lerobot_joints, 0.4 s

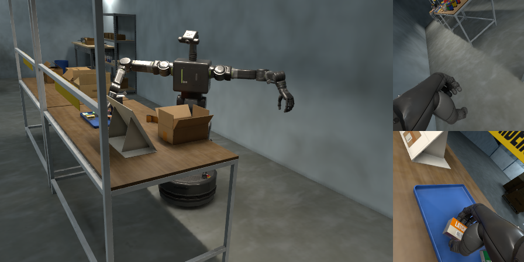R joints 58 94 -81 101 63 -30 38, 403 -541 806, 0 0 -100, 98 -21 0, 46, tips 15 16 124, 21 77 125, 4 77 125, -12 78 122, -28 80 109. L joints 51 92 -39 77 75 -68 27, 407 693 980, -6 -5 -100, -76 -64 7, 40, tips 15 -19 124, 21 -74 126, 4 -75 125, -13 -75 121, -27 -77 109. Torso joints 257. Base. Camera 2499 445 1491, -93 -15 -32, -17 98 5
{"right_j1.pos": 57.5, "right_j2.pos": 94.2, "right_j3.pos": -80.7, "right_j4.pos": 101.2, "right_j5.pos": 62.5, "right_j6.pos": -29.9, "right_j7.pos": 37.9, "right_grip.pos": 48, "right_thumb_x.pos": 15.4, "right_thumb_y.pos": 15.8, "right_thumb_z.pos": 124.2, "right_index_x.pos": 20.6, "right_index_y.pos": 77.2, "right_index_z.pos": 125.4, "right_middle_x.pos": 4.0, "right_middle_y.pos": 77.0, "right_middle_z.pos": 125.3, "right_ring_x.pos": -12.4, "right_ring_y.pos": 77.6, "right_ring_z.pos": 121.9, "right_little_x.pos": -27.5, "right_little_y.pos": 79.6, "right_little_z.pos": 109.4, "left_j1.pos": 50.9, "left_j2.pos": 91.6, "left_j3.pos": -39.4, "left_j4.pos": 76.5, "left_j5.pos": 74.7, "left_j6.pos": -68.0, "left_j7.pos": 27.4, "left_grip.pos": 42, "left_thumb_x.pos": 14.6, "left_thumb_y.pos": -19.5, "left_thumb_z.pos": 124.2, "left_index_x.pos": 21.2, "left_index_y.pos": -74.2, "left_index_z.pos": 125.6, "left_middle_x.pos": 3.6, "left_middle_y.pos": -74.6, "left_middle_z.pos": 125.0, "left_ring_x.pos": -12.7, "left_ring_y.pos": -74.7, "left_ring_z.pos": 121.4, "left_little_x.pos": -27.4, "left_little_y.pos": -77.0, "left_little_z.pos": 108.7, "t1.pos": 257.1, "forward.pos": 0.0, "left.pos": 0.0, "turn_left.pos": 0.0}

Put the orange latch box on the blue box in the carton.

{"right_j1.pos": 57.5, "right_j2.pos": 94.2, "right_j3.pos": -80.7, "right_j4.pos": 101.2, "right_j5.pos": 62.5, "right_j6.pos": -29.9, "right_j7.pos": 37.9, "right_grip.pos": 34, "right_thumb_x.pos": 15.4, "right_thumb_y.pos": 22.2, "right_thumb_z.pos": 124.2, "right_index_x.pos": 20.5, "right_index_y.pos": 69.1, "right_index_z.pos": 125.4, "right_middle_x.pos": 4.0, "right_middle_y.pos": 69.0, "right_middle_z.pos": 125.3, "right_ring_x.pos": -12.4, "right_ring_y.pos": 68.5, "right_ring_z.pos": 121.9, "right_little_x.pos": -27.5, "right_little_y.pos": 73.1, "right_little_z.pos": 109.4, "left_j1.pos": 50.9, "left_j2.pos": 91.6, "left_j3.pos": -39.4, "left_j4.pos": 76.5, "left_j5.pos": 74.7, "left_j6.pos": -68.0, "left_j7.pos": 27.4, "left_grip.pos": 42, "left_thumb_x.pos": 14.6, "left_thumb_y.pos": -19.0, "left_thumb_z.pos": 124.2, "left_index_x.pos": 21.2, "left_index_y.pos": -74.1, "left_index_z.pos": 125.6, "left_middle_x.pos": 3.6, "left_middle_y.pos": -75.3, "left_middle_z.pos": 124.8, "left_ring_x.pos": -12.8, "left_ring_y.pos": -75.3, "left_ring_z.pos": 121.9, "left_little_x.pos": -27.1, "left_little_y.pos": -76.8, "left_little_z.pos": 109.2, "t1.pos": 257.1, "forward.pos": 0.0, "left.pos": -0.1, "turn_left.pos": 0.0}
